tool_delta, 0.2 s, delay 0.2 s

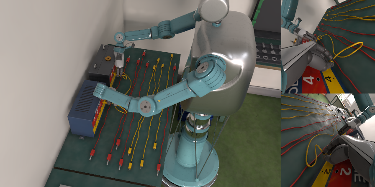R -98 1220 1300, -8 100 1, -3 1 -100, 8, tips 17 39 124, 25 61 126, 7 62 127. L -142 1222 1061, -14 99 5, -35 -1 -94, 8, tips 16 -37 124, 24 -60 125, 4 -60 125. Base. Camera 2048, 2 73 68, 100 -3 0

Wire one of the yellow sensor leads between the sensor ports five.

R498500502499502500512t498491501i499504499m499503498 L498501501500500500512t498508501i499496500m503496500 B500500500
